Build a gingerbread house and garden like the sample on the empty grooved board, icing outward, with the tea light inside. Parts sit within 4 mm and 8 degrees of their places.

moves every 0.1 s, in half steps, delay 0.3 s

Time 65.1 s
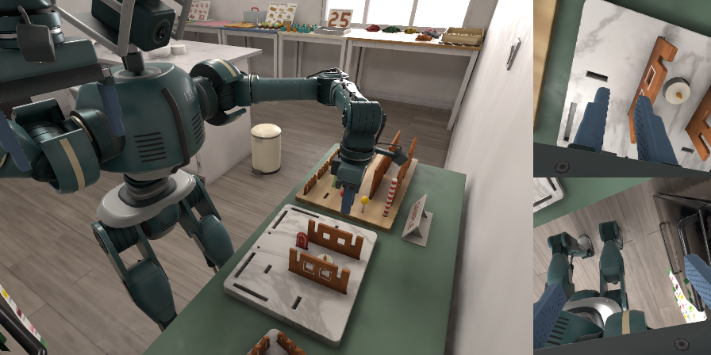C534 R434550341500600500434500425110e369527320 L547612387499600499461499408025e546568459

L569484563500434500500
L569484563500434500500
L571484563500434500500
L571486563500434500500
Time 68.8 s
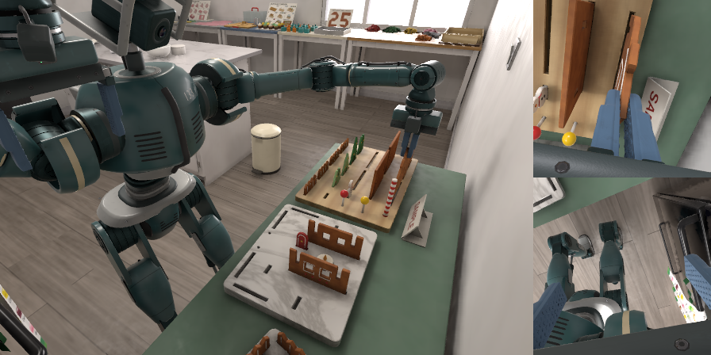C534 R434550341500600500434500425110e369527320 L596605432500600499584500446007e544566484

L463442448500570500500
L461454448500572500500
L459462446500572500500e497468472
L457466444500572500500e492458473
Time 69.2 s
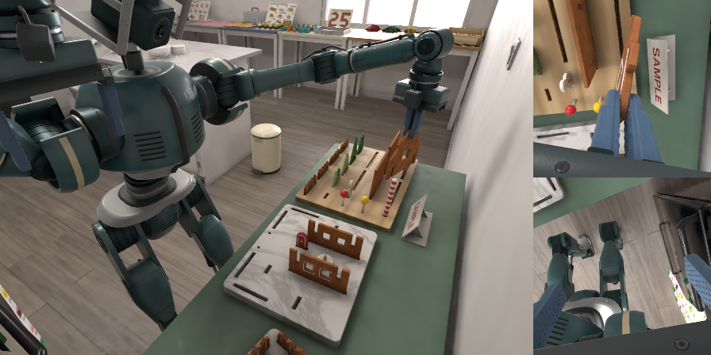C534 R434550341500600500434500425110e369527320 L589586422500600499551499414007e545557476

L457470444500570500500e493462471
L455476442500570500500e495474465
L453480441500572502500e493472465
L453482441500572502500e491474463
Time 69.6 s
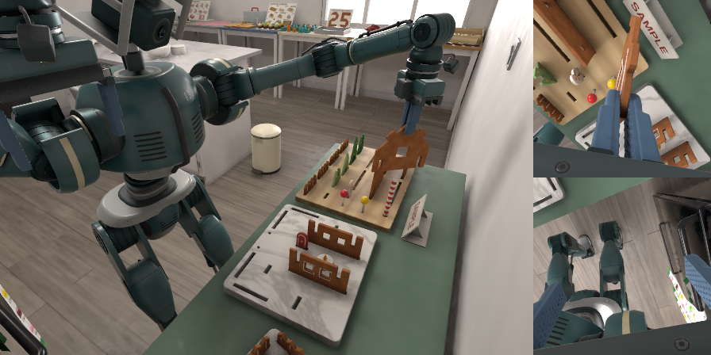C534 R434550341500600500434500425110e369527320 L581579412500600499508499400007e544552472

L453482441500572500500e492480461
L453484441500572500500e492486459
L453484443500572500500e490478459
L453484443500570500500e488478459
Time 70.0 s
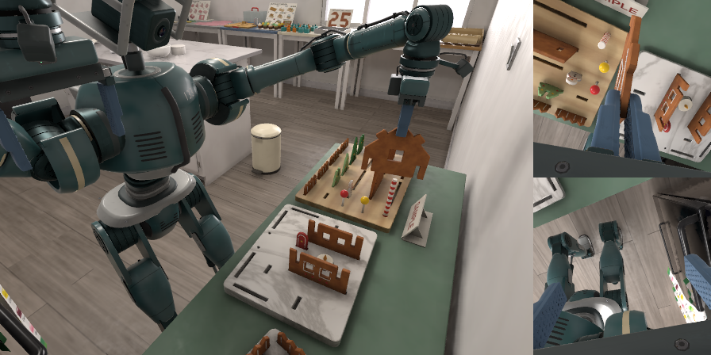C534 R434550341500600500434500425110e369527320 L572575400499600499458498409007e543546465

L451486443500570500500e486482457
L451490443500572500500
L453494443500572500500
L453498443500572500500
